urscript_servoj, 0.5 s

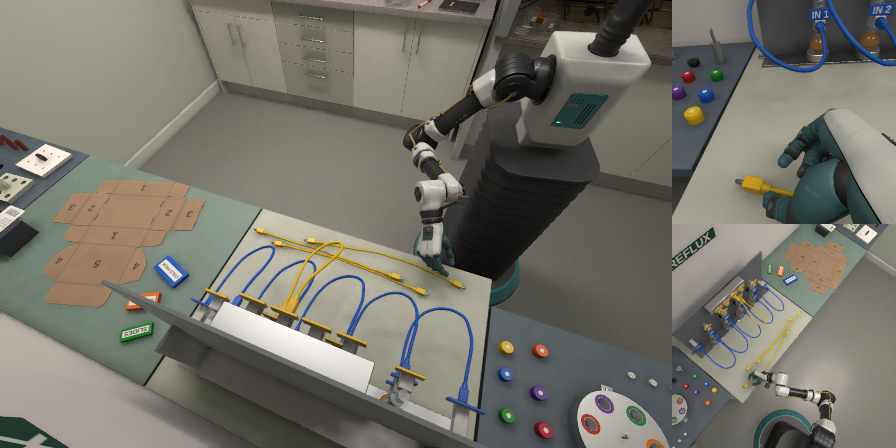R joints -6 38 123 36 -51 58, 476 -273 879, 29 60 -74, 92 -38 5, 15, tips 15 26 124, 15 68 125, 7 43 74, -10 40 66, -21 39 59. Torso joints 313. Base. Camera 925 -477 1679, -55 -15 -82, -21 98 -4
servoj([-0.1034, 0.6713, 2.1503, 0.6330, -0.8923, 1.0076])
rq_move(215)
set_thumb([0.015, 0.026, 0.124])
set_index([0.015, 0.068, 0.125])
set_middle([0.007, 0.043, 0.074])
set_ring([-0.010, 0.040, 0.066])
set_little([-0.021, 0.039, 0.059])
set_torso([0.313])
set_base([0.000, 0.000, 0.0000])

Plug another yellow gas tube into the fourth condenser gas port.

servoj([-0.0043, 0.4423, 2.0659, 0.5828, -0.9903, 0.8129])
rq_move(216)
set_ring([-0.010, 0.041, 0.065])
set_little([-0.021, 0.040, 0.059])
